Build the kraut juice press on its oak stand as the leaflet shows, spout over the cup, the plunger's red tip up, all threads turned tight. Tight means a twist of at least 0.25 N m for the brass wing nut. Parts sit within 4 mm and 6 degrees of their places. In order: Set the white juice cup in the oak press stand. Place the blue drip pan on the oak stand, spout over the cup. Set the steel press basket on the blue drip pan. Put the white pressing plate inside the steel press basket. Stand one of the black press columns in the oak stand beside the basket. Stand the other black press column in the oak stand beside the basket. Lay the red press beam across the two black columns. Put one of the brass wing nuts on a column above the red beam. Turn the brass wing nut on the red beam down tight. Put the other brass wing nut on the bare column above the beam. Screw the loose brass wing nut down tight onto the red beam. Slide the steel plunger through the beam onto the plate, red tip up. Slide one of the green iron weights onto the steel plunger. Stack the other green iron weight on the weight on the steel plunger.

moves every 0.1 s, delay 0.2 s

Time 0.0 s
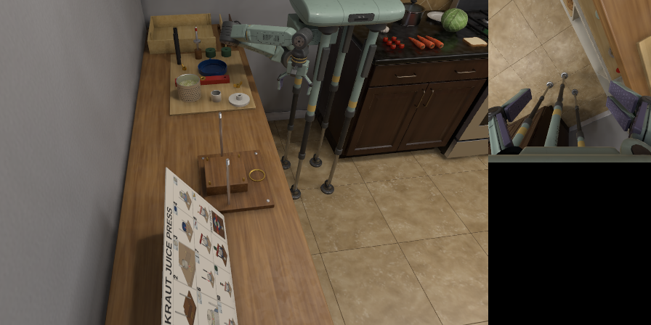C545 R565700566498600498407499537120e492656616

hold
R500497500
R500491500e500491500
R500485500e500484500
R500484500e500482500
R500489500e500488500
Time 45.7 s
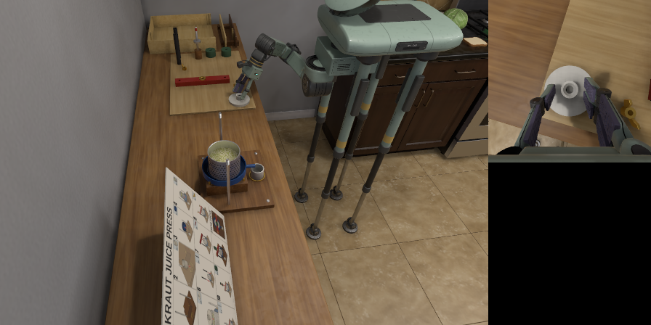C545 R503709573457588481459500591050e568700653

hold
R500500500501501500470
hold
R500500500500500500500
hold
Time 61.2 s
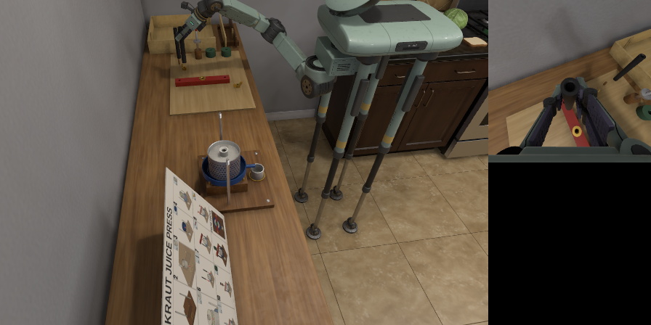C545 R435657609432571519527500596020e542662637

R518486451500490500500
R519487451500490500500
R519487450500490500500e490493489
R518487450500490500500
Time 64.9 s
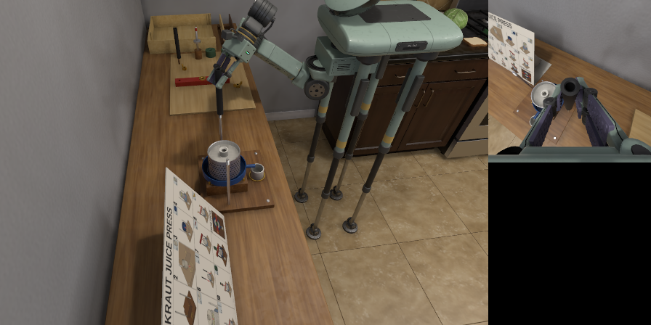C545 R486633473444571457437498578020e512643572

R499545500
R499547500e488527511
R500550501
R500550500
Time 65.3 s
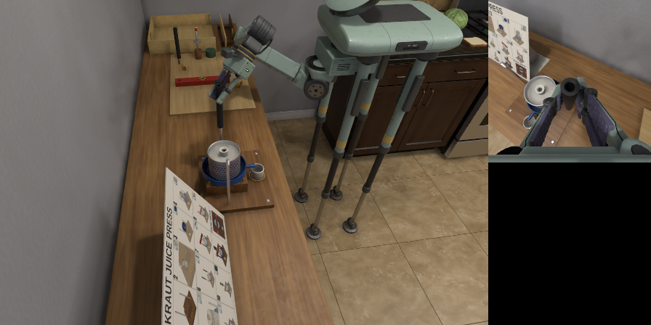C545 R485652473444571457437498578020e508653578

R500549500
R500549500
R500543500
R500536500e495521505
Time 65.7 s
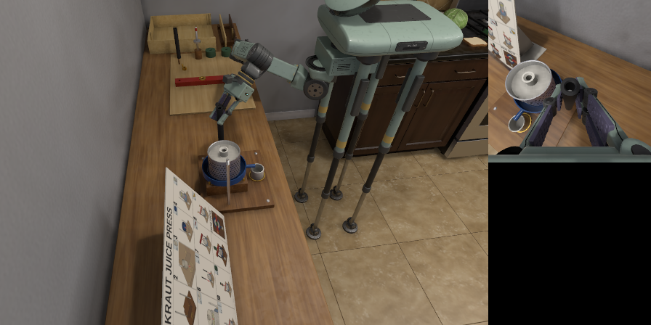C545 R485674473444571457437498578020e504664582

R501524500
R500515500
R500505500
hold
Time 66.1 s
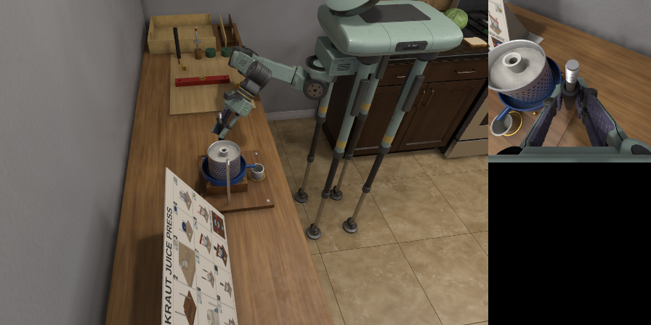C545 R485685473444571457437498578020e503671584

R500502500
hold
R500502500500500499522
hold
hold
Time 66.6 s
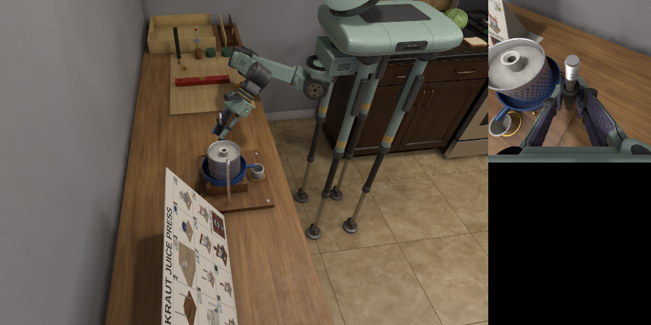C545 R486685474444571456437498578020e503671584

hold
hold
hold
hold
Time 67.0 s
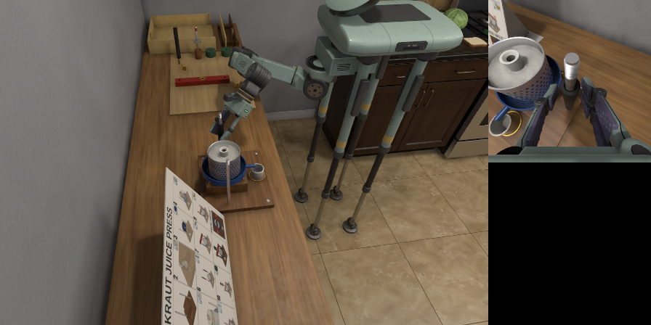C545 R486686473445571456437499578042e503671584

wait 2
R507491506
R513482511
R517478514
R515479514
